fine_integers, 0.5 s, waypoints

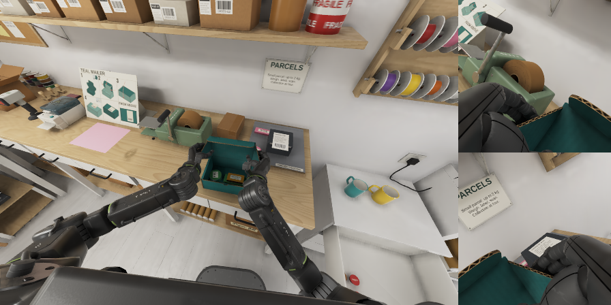R 518 -46 1031, 82 45 -34, 48 -88 0, 30, tips 12 21 105, 18 63 106, 3 63 105, -11 63 102, -23 60 92. L 534 131 1029, 72 -59 -35, -64 -77 0, 29, tips 13 -21 104, 18 -63 105, 3 -63 105, -10 -61 102, -23 -60 92. Base. Head 6 49. Camera 130 8 1483, 66 6 -75, 10 -100 0
51793,-4604,103088,-22916,-5851,-16035,2967,1225,2113,10466,1774,6346,10567,302,6333,10510,-1062,6288,10193,-2329,5984,9178,53411,13119,102948,21690,-7813,15117,2903,1297,-2148,10416,1761,-6307,10484,350,-6314,10457,-1038,-6070,10209,-2292,-5959,9177,0,0,0,980,8506

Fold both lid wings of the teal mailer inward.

51556,-3630,102923,-22899,-5891,-16000,2384,1232,2078,10475,1753,5327,10451,301,5966,10510,-1062,5932,10193,-2329,6059,9178,53090,12247,102880,21642,-7838,15093,2269,1296,-2081,10419,1775,-5387,10487,351,-5859,10506,-1038,-5895,10208,-2280,-6016,9176,2,5,-3,859,8447
